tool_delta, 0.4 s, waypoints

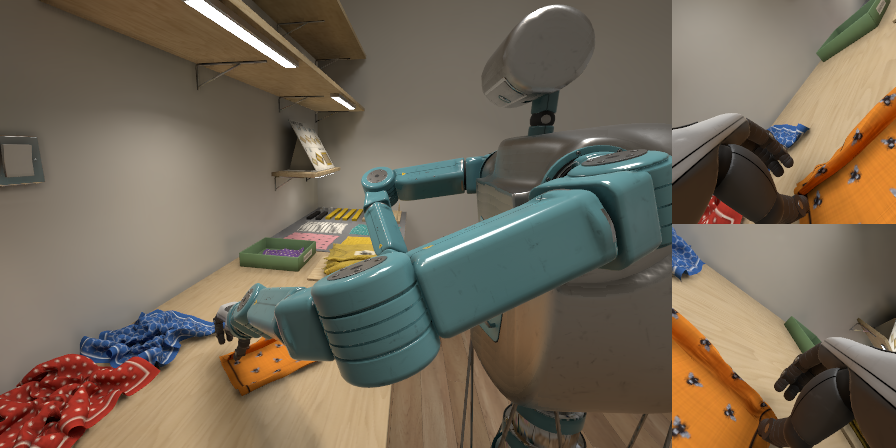R 16 397 798, -22 94 26, -61 -34 72, 34, tips 15 23 124, 21 72 125, 4 72 125. L -209 398 614, -22 94 26, 62 34 -71, 34, tips 15 -22 124, 21 -72 125, 4 -72 125. Base. Camera 1220, 0 22 98, 100 -1 0

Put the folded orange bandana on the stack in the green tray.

R505506432513514456516t500491500i500509500m500509500 L505483436490494462517t500509500i500491500m500491500 B500500500
